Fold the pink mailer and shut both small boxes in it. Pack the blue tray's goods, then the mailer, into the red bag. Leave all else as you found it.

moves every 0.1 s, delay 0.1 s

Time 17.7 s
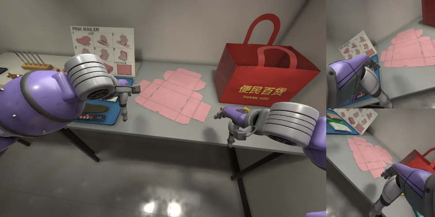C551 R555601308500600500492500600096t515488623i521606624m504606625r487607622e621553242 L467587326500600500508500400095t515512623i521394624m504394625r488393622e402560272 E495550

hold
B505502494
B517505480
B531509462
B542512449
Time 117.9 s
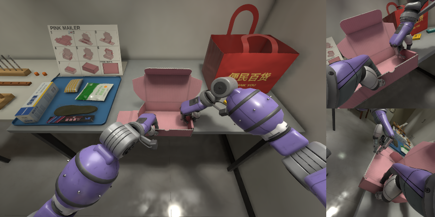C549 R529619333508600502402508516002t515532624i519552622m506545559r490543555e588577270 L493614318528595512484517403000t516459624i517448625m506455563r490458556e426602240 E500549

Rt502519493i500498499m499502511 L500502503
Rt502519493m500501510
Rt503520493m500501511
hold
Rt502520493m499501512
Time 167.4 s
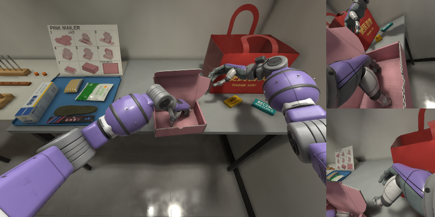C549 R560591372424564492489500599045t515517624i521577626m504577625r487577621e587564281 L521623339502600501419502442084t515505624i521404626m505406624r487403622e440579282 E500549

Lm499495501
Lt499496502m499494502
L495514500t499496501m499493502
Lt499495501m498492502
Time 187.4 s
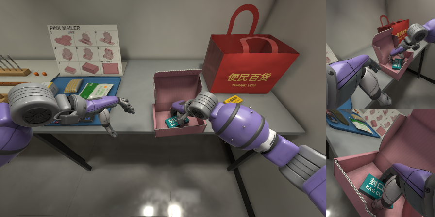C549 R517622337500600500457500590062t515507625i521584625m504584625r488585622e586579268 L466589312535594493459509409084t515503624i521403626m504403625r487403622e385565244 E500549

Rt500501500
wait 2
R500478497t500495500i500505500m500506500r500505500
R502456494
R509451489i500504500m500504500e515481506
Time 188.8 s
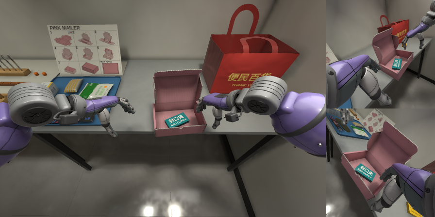C549 R546599324500600500454500589074t515502625i521591626m504591625r487592622e612561252 L466589312535593493459509409084t515503624i521403626m504403625r487403622e385564244 E500549

R545504527
R542504532500499500500
R539505535500498500500
R536506539
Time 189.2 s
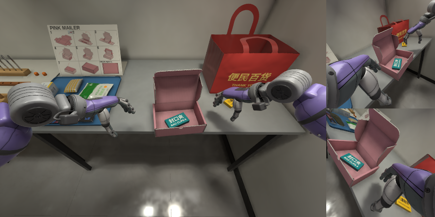C549 R566600334499600500452500588074t515502625i521591626m504591625r487592622e616556250 L466589312535594493459509409084t515503624i521403626m504403625r487403622e385564244 E500549

R533506541500498499500
R533506542500498499500
R533506542501498499500
R531506539
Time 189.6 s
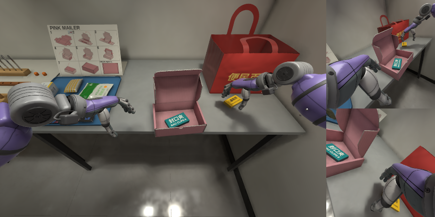C549 R581603352499600499449500586074t515502625i521591626m504591625r487592622e609559260 L466589312535594493459509409084t515503624i521403626m504403625r487403622e385565244 E500549

R528506536501499499500
R519504525
R506501510500499499500
hold
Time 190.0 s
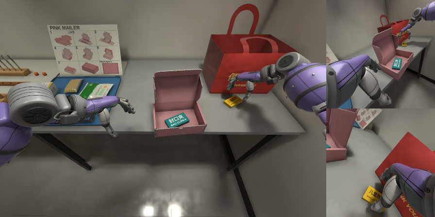C549 R593605366499600500447500585074t515502625i521591626m504591625r487592622e598557275 L466589312535594493459509409084t515503624i521403626m504403625r487403622e385564244 E500549

hold
R501517501500504499500
R500532502500506499500
R500533501500505500500
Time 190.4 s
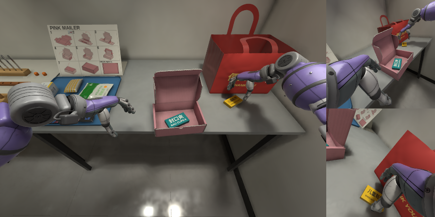C549 R593608367500600499448500586074t515502625i521591626m504591625r487592622e597557276 L466589312535594493459509409084t515503624i521403626m504403625r487403622e385565245 E500549

R500525501501503500500
R500521500
R500519500
R499511501
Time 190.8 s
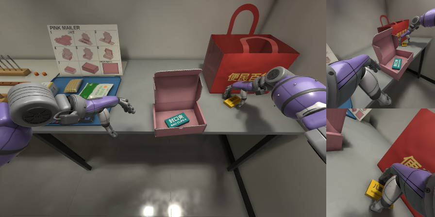C549 R593620367500600500453500588074t515502625i521591626m504591625r487592622e594562276 L466589312535594493459509409084t515503624i521403626m504403625r487403622e385565244 E500549

R500504500
hold
hold
Rt500501500i500498500m500497500r500498500
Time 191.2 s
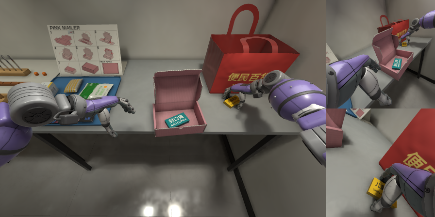C549 R593623367500600500453500588074t515502625i521591626m504591625r487592622e592563277 L466589312535594493459509409084t515503624i521403626m504403625r487403622e385565244 E500549

Rt500504500i500496500m500495500r500496500
Ri500496500m500495500
Rt500504500i500496500m500495500r500496500
Rt500504500i500496500m500495500r500496500
Ri500496500m500495500r500496500
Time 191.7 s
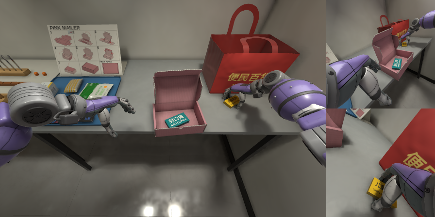C549 R593623367500600500453500588066t515506625i521587626m504586625r488587622e592563277 L466589312535594493459509409084t515503624i521403626m504403625r487403622e385565244 E500549

Rt500504500i500495500m500495500r500495500
Rt500504500i500495500m500495500r500495500
Rt500504500i500495500m500495500r500495500
Rt500504500i500495500m500495500r500495500
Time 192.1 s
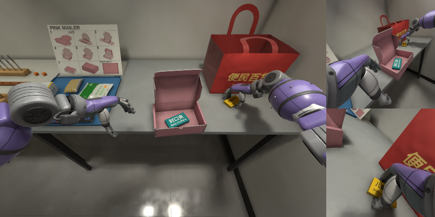C549 R593623367500600500453500588055t515510625i521581626m504580625r488581622e593563277 L466589312535594493459509409084t515503624i521403626m504403625r487403622e385565244 E500549

Rt500504500i500495500m500495500r500495500
Rt500499500i500495500m501500500r500494500
Rt500499500i500494500m500501500r500494500
Ri500494500r500500499
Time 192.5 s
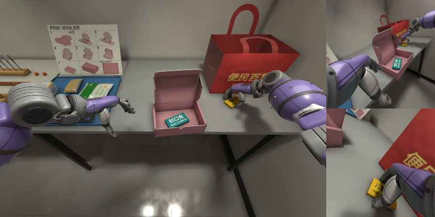C549 R593623367500600500453500588048t515512625i521575626m504576625r488575622e593563277 L466589312535594493459509409084t515503624i521403626m504403625r487403622e385565244 E500549

Ri500499500m500499500r500499499
Rt500511499i500497499m500497499r500498499
Rt501520498i500492498m500495499r500498500
Rt501524496i500488497m500494499r500497500
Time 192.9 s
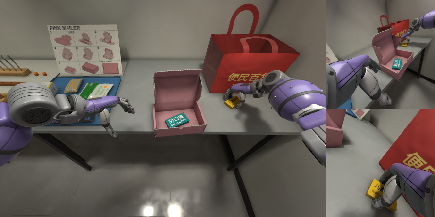C549 R593623367500600500453500588048t515511625i521573626m504575625r487574621e593563277 L466589312535594493459509409084t515503624i521403626m504403625r487403622e385565244 E500549

Ri500487497m500495499
Rt501523496i500485497m500493499r500496499
hold
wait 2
R499478500e511491496
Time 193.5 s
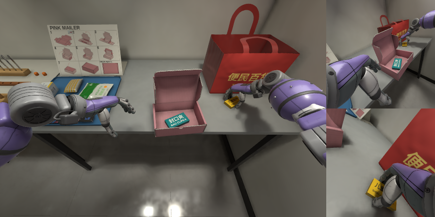C549 R593623367500600500453500588044t516514625i521573626m504573625r487573621e593563277 L466589312535594493459509409084t515503624i521403626m504403625r487403622e385565244 E500549

R498457498
R492452489
R483463479
R475477470500501501500
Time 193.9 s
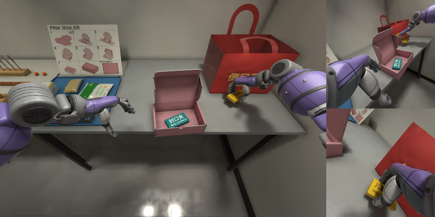C549 R592609365500600500453500588044t516514625i521573626m504573625r487573621e600559272 L466589312535593493459509409084t515503624i521403626m504403625r487403622e385565244 E500549

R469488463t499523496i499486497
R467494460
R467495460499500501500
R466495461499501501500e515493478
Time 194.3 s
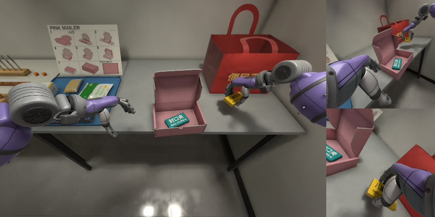C549 R579602351500600501454500589044t516514625i521573626m504573625r487573621e610558258 L466589312535593493459509409084t515503624i521403626m504403625r487403622e385565244 E500549

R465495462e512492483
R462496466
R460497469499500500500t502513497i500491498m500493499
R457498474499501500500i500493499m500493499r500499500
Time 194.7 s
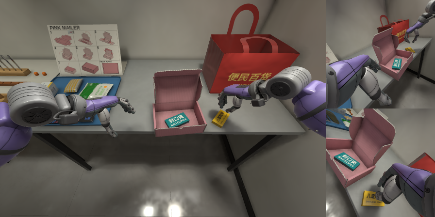C549 R563600334500600500455500589014t515535621i520559623m504568624r487570621e615556251 L466589312535593493459509409084t515503624i521403626m504403625r487403622e385564245 E500549

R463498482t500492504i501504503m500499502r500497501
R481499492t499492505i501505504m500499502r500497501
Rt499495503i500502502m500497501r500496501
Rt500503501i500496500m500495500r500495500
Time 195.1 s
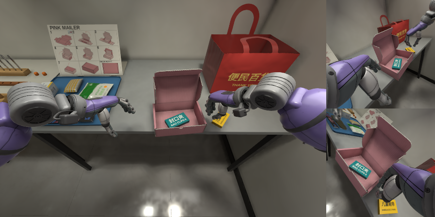C549 R549599326500600500456500590013t515533624i521559625m504563625r487568621e613559252 L466589312535594493459509409084t515503624i521403626m504403625r487403622e385564244 E500549

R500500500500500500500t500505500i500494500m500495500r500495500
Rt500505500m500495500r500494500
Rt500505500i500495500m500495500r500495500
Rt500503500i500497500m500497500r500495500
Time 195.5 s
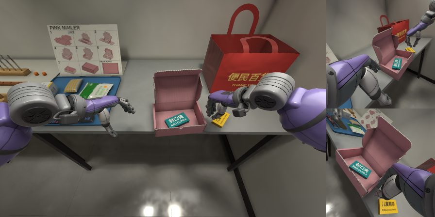C549 R549599326500600500456500590004t515537625i521554626m504557625r487562622e613559252 L466589312535594493459509409084t515503624i521403626m504403625r487403622e385564244 E500549

R505502503500498500500t500493500i500509500m500507500r500503500
R512505508500494500500t500487500i500515500m500513500r500509500 L501500501
R517508511500491500500t500482500i500519500m500513500r500514500
R518508511500490500500t500482500i500519500m500514500r500516500
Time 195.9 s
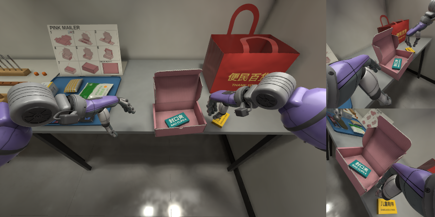C549 R552600328500600500452500588013t515533625i521560626m504561625r487562622e614559252 L467589312535594493459509409084t515503624i521403626m504403625r487403622e385565245 E500549

R518508511501490500500t500482500i500518500m500516500r500518500
R517508511501491500500t500482499i500518499m500517500r500517500
R517510511500492500500m500515500r500512500
R516512510500492500500t500493500
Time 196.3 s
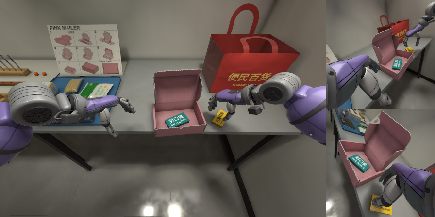C549 R559603333500600500440500580058t515510625i521584626m504581625r487584622e614557251 L467589312535594493459509409084t515503624i521403626m504403625r487403622e385565245 E500549

R514513509500492500500
R514514509500492500500
R514515509500492500500
R514514509500493500500
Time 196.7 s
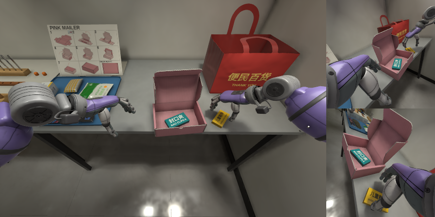C549 R566609337500600500430500572072t515503625i521590625m504590625r487590622e613559253 L467589312535594493459509409084t515503624i521403626m504403625r487403622e385565245 E500549

R510511507500495500500
hold
hold
R500501500
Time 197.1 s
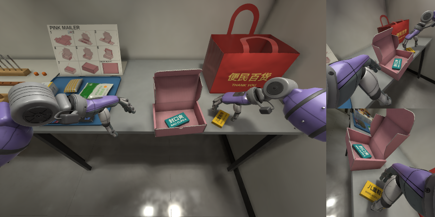C549 R570614339500600500425500566072t515503625i521590625m504590625r487590622e611561255 L467589312535594493459509409084t515503624i521403626m504403625r487403622e385565245 E500549

R500509500500499500500
R500517500
R500520500
R500519500
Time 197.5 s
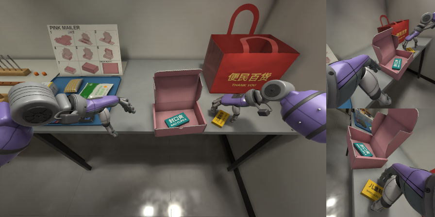C549 R570617339500600500424500565072t515503625i521590625m504590625r487590622e610563255 L467589312535594493459509409084t515503624i521403626m504403625r487403622e385565245 E500549

R500513500
hold
hold
hold
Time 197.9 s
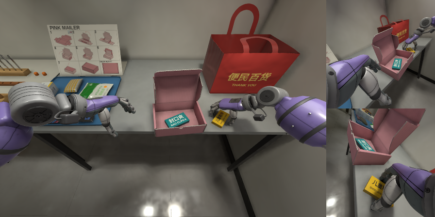C549 R570623339500600500424500566072t515503625i521590625m504590625r487590622e609565255 L467589312535594493459509409084t515503624i521403626m504403625r487403622e385565245 E500549

hold
Rt500502500i500495501m500497500r500498500
Rt500504500i500493501m500495500r500496500
Ri500494500m500495500r500496500
R500500500500499500500t500504500i500496500m500495500r500495500
Rt500504500i500496500m500495500r500495500
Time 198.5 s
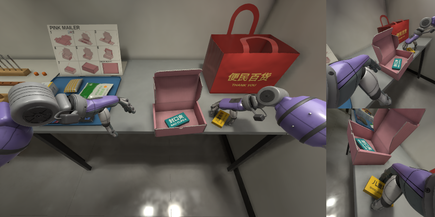C549 R570623339500600500424500566064t515506625i521584626m504586625r487587622e609565255 L467589312535594493459509409084t515503624i521403626m504403625r487403622e385565245 E500549

Ri500495500m500495500r500495500
Rt500504500i500495500m500495500r500495500
Rt499504500i500495500m500495500r500495500
Rt499504500i500494500m500495500r500495500
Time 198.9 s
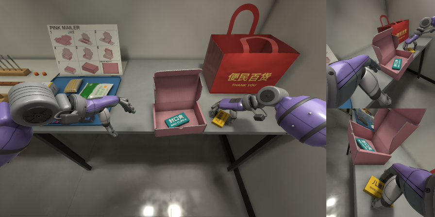C549 R570623339500600500424500565054t516510625i521579626m504580626r487581622e609565255 L467589312535594493459509409084t515503624i521403626m504403625r487403622e385565245 E500549

Rt500504500i500494500m500495500r500494500
Rt500499500i500499500m500495500r500494500
Rt500504499i500497499m500499499r500493500
Rt501513498i500493498m500498499r500498499
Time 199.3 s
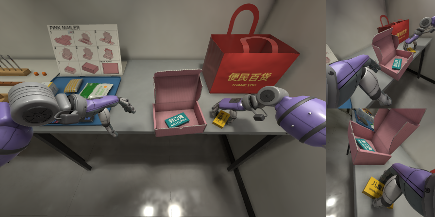C549 R570623339500600500424500565048t515511625i521574626m504574626r487574622e609565255 L467589312535594493459509409084t515503624i521403626m504403625r487403622e385565245 E500549

Rt501523497i500489498m500497499r500498499
Rt501524496i499488498m500495499r501497499
Rt500524496i499486497m500493498r501497499
hold
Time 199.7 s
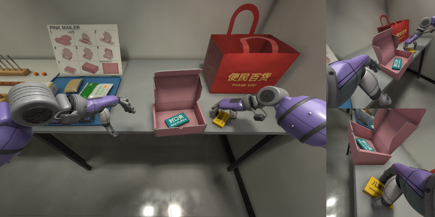C549 R570623339500600500424500565045t516514624i521573625m504574625r487573622e609565255 L467589312535594493459509409084t515503624i521403626m504403625r487403622e385565245 E500549

hold
R500479500r500498500
R499458500
R494451497500502500500
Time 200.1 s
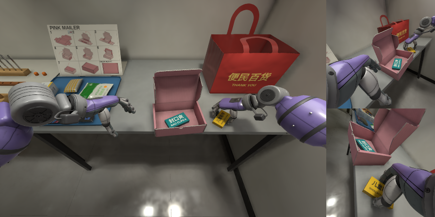C549 R570620339500600500424500565044t515514624i521573625m504573625r488573621e609564255 L467589312535594493459509409084t515503624i521403626m504403625r487403622e385565245 E500549

R487457493500504500500e510482498
R474470487500507500500e508487496
R463483482500510500500
R458491480500512500500
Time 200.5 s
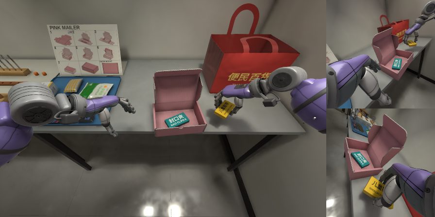C549 R564601336500600500428500570044t515514624i521573625m504573625r487573622e613556254 L467588312535594493459509409084t515503624i521403626m504403625r487403622e385565245 E500549

R456495482500512501500
R454497487499511501500
R452499493499511501500
R452500500500510500500
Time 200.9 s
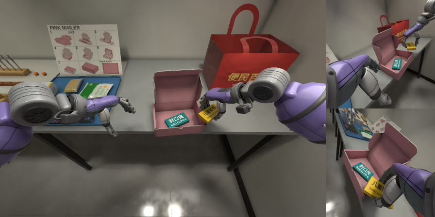C549 R544599329500600500441500581044t515514624i521573625m504573625r487573622e610560257 L467588312535594493459509409084t515503624i521403626m504403625r487403622e385565245 E500549

R452501505500508500500
R451502507500508500500
R455502507500508500500
R473501504
